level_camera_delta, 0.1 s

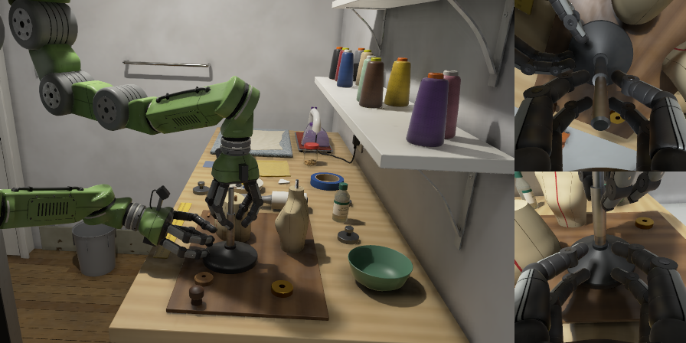R -95 454 827, 95 29 -5, -5 0 -100, 25, tips 18 -21 146, 18 21 147, -18 21 147, -18 -21 147. L -35 390 807, 0 100 0, 90 0 43, 23, tips 19 20 147, 18 -20 146, -18 -17 146, -18 17 146. Base. Camera 1410, 1 33 94, 100 -4 0

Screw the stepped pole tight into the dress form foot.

R500502499500500500500t500500500i500499499m500501501r500501499 L508500506500441500501t500500500i500500500m500498501r500502501 B500500500
